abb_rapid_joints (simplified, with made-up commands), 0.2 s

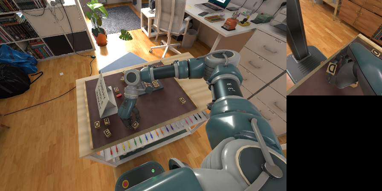R joints 80 45 -100 109 122 -72 -54, 325 -64 38, -37 -18 -91, -44 90 0, 16, tips 15 25 124, 15 68 126, 6 44 74, -10 40 66, -22 39 60. Torso joints 581. Base. Camera 121 -30 552, 54 -21 -81, -36 -93 0
MoveAbsJ [79.9,44.6,-100.4,108.7,122.1,-71.8,-54.4], v10, fine, tool0;
g_MoveTo 15.7;
Set_thumb [15.2,25.0,124.1];
Set_index [15.5,67.7,125.7];
Set_middle [6.2,43.5,74.0];
Set_ring [-10.0,39.9,65.7];
Set_little [-21.7,39.4,59.5];
Set_torso [580.6];
Set_base [0.0,0.0,0.0];

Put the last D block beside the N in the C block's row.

MoveAbsJ [82.6,45.5,-100.1,110.3,124.3,-72.6,-52.9], v100, fine, tool0;
g_MoveTo 0.0;
Set_thumb [16.1,33.0,122.1];
Set_index [16.5,58.7,122.7];
Set_middle [6.2,43.5,71.0];
Set_ring [-10.0,40.9,63.7];
Set_little [-20.7,39.3,57.5];
Set_torso [577.9];
Set_base [-0.2,0.1,0.0];
